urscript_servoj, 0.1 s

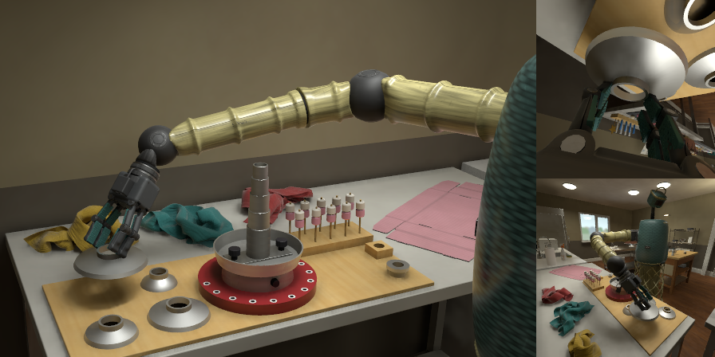R joints 88 20 78 70 129 48 -57, 899 131 130, 0 69 -72, -100 0 0, 54. Torso joints 775. Base. Camera -53 1019 715, 51 -79 -33, -84 -55 3
servoj([1.5352, 0.3467, 1.3693, 1.2243, 2.2500, 0.8384, -0.9999])
rq_move(131)
set_torso([0.775])
set_base([0.000, 0.000, 0.0000])

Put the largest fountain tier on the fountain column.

servoj([1.5942, 0.4307, 1.3648, 1.3546, 2.2527, 0.8355, -0.9546])
rq_move(155)
set_base([0.000, 0.000, 0.0002])
